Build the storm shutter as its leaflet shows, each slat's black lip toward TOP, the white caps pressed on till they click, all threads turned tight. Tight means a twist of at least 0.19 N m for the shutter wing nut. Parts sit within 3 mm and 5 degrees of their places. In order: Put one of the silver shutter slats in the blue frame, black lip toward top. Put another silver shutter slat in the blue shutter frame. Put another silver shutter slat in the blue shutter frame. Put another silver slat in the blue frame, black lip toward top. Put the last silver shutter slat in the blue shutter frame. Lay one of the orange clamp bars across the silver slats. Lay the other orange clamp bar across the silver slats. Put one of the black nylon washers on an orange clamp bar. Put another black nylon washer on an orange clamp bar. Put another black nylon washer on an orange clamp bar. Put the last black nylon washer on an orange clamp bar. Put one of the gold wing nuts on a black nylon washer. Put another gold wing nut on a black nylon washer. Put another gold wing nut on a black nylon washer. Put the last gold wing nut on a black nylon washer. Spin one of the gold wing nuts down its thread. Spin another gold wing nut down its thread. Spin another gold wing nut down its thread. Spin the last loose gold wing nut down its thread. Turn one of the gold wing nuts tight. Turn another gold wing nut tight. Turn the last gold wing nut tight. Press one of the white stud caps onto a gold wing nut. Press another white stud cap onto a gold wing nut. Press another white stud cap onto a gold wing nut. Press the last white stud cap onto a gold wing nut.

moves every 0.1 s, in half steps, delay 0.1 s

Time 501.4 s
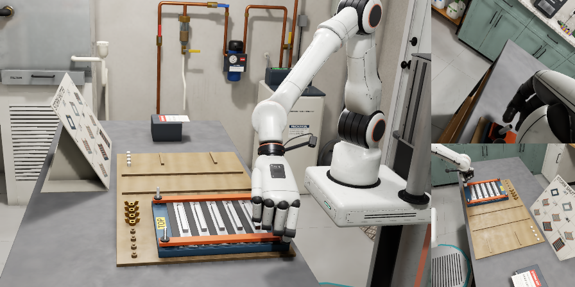C520 R547653511500600500509500400016t524540655i524592657m509562602r486557588l469557579e601527601

R502482502r500500503l500500502
R500464502m500500502r500500503l501500502
R500446502r500500503l501500502
R499442504r500500503
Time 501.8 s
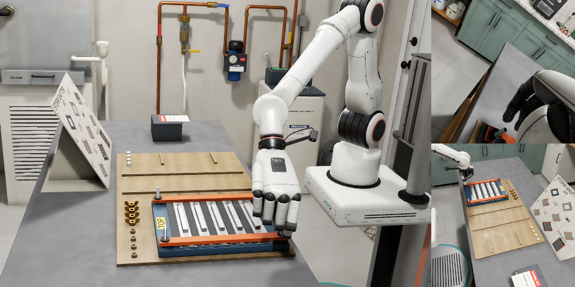C520 R547648511500600500509500400016t524540654i524593657m509561605r486557592l469557582e603527603

R501452504l500499501
R502470502l500499501
hold
Rl501499501
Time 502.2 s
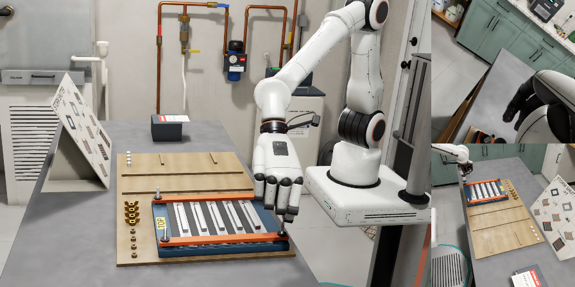C520 R547639512500600499509499400016t524540654i524593657m509562605r486557594l469556584e607525607

hold
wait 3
R499498504
hold
hold
